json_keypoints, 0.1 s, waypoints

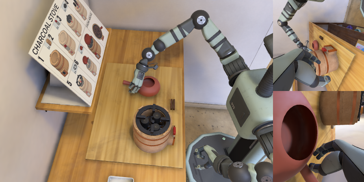R 591 -250 53, 53 -9 -84, 17 99 0, 20, tips 13 23 104, 20 56 106, 5 56 105, -8 34 56. L 409 231 191, 60 -14 -78, 23 97 0, 25, tips 12 -14 104, 13 -65 105, 5 -37 62, -9 -34 56. Base. Camera 694 575 1128, -9 -60 -80, -99 15 0
{"right": {"points": [526.8, -239.3, 154.2, 587.5, -270.1, 53.4, 594.2, -230.9, 53.3], "thumb": [12.6, 23.5, 104.5], "index": [19.8, 55.9, 105.7], "middle": [5.2, 55.6, 105.5], "ring": [-8.1, 33.9, 55.7]}, "left": {"points": [336.9, 248.1, 285.5, 414.6, 253.0, 191.4, 404.3, 209.6, 191.2], "thumb": [12.2, -13.9, 104.4], "index": [12.5, -65.4, 105.0], "middle": [5.5, -36.9, 62.4], "ring": [-8.7, -33.8, 55.6]}, "base": [0.0, 0.0, 0.000]}

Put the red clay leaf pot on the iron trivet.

{"right": {"points": [534.6, -275.5, 153.9, 593.5, -311.4, 53.6, 603.1, -272.5, 53.4], "thumb": [12.8, 22.1, 105.2], "index": [19.8, 55.7, 105.9], "middle": [5.2, 56.3, 105.3], "ring": [-8.1, 33.8, 54.9]}, "left": {"points": [336.5, 248.5, 285.1, 414.5, 253.6, 191.3, 404.2, 209.8, 191.1], "thumb": [12.3, -14.4, 104.4], "index": [12.6, -64.6, 105.0], "middle": [5.5, -36.9, 62.5], "ring": [-8.7, -33.8, 55.0]}, "base": [0.4, -0.2, 0.000]}
